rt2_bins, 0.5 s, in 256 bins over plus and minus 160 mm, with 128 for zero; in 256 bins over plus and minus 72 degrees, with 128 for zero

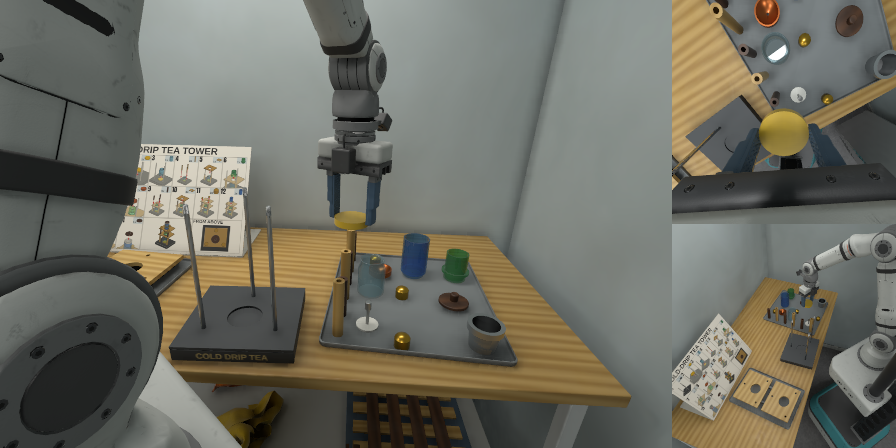R 489 117 221, 0 0 -100, 19 -98 0, 58. Base. Camera 67 -223 414, 69 62 -37, 67 -74 2

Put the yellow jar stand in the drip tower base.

0 67 179 167 128 128 133 142 128 128 128
